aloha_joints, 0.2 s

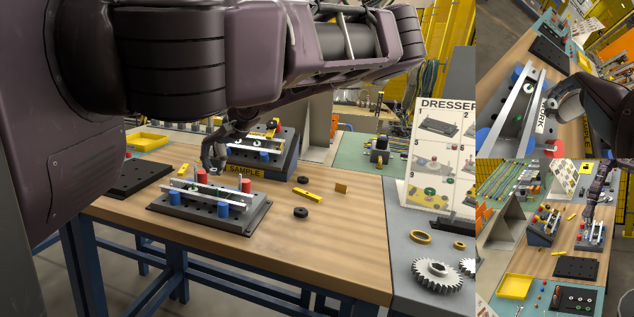R joints 100 52 -122 114 82 -27 5, 457 -107 98, 1 2 -100, 52 86 2, 16, tips 13 24 104, 20 52 105, 6 53 105, -8 35 48, -18 34 43. Torso joints 704. Base. Camera -182 -252 366, 93 13 -34, 14 -99 2
[1.737, 0.914, -2.126, 1.995, 1.436, -0.479, 0.079, 0.20, 0.013, 0.024, 0.104, 0.020, 0.052, 0.105, 0.006, 0.053, 0.105, -0.008, 0.035, 0.048, -0.018, 0.034, 0.043, 0.704, 0.000, 0.000, 0.000]

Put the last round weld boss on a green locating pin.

[1.706, 1.009, -2.092, 2.040, 1.704, -0.534, -0.370, 0.01, 0.015, 0.043, 0.098, 0.018, 0.042, 0.101, 0.005, 0.045, 0.101, -0.008, 0.035, 0.047, -0.018, 0.035, 0.042, 0.706, 0.000, 0.000, 0.000]
